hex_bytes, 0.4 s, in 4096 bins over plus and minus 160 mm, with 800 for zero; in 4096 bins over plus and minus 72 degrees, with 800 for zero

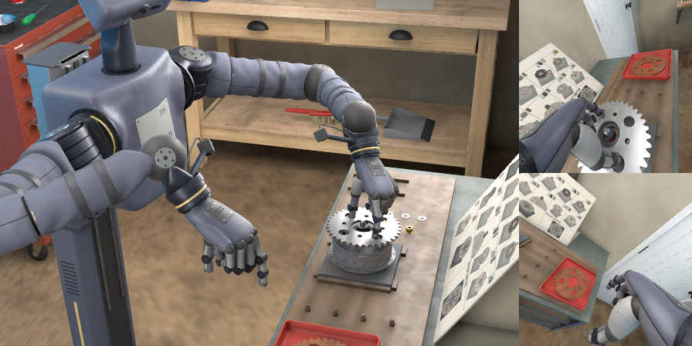R -65 725 1003, 0 100 0, 91 0 -42, 56, tips 15 -1 125, 15 95 126, 6 44 74, -10 40 65, -22 39 59. L 184 852 1333, -17 98 -11, -47 1 88, 46, tips 15 -5 125, 14 -87 126, 6 -45 62, -10 -43 56, -22 -42 50. Base. Camera 1826, -2 48 88, 100 4 0

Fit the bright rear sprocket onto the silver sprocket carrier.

8008008008008008006A08008008008008008008008008008008008008008008007F8804831800800800AEA800800800800800800800800800800800800800800800800800800
